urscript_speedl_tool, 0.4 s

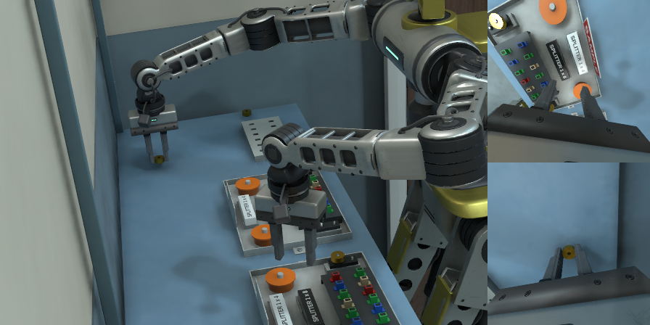R -289 859 1741, 0 100 0, -99 0 -16, 23. L 12 785 1167, 0 100 0, -91 0 41, 47. Base. Camera 897, -4 46 89, 100 10 0

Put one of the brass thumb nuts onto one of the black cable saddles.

speedl(in_tool([0.158, -0.115, -0.106, 0.00, 0.00, 0.00]), a=5) # right
rq_move(215) # right
speedl(in_tool([0.000, 0.000, 0.000, 0.00, 0.00, 0.00]), a=5) # left
rq_move(146) # left
set_base([0.000, 0.000, 0.000])
